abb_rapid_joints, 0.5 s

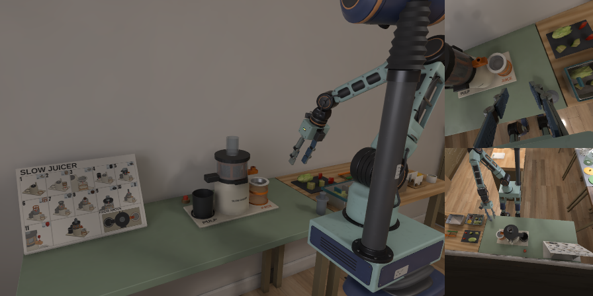R joints 94 34 89 128 133 -37 25, 460 -107 990, 38 6 -92, -3 -100 -8, 56. Torso joints 332. Base. Camera -467 737 1401, 85 -44 -29, -46 -89 1
MoveAbsJ [94.3,34.1,89.4,127.6,133.5,-37.1,25.3], vmax, fine, tool0;
g_MoveTo 55.9;
Set_torso [331.9];
Set_base [0.0,0.0,0.0];

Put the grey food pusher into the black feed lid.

MoveAbsJ [109.3,52.8,82.4,133.9,117.7,-30.5,-2.4], vmax, fine, tool0;
Set_base [-0.1,0.1,0.0];
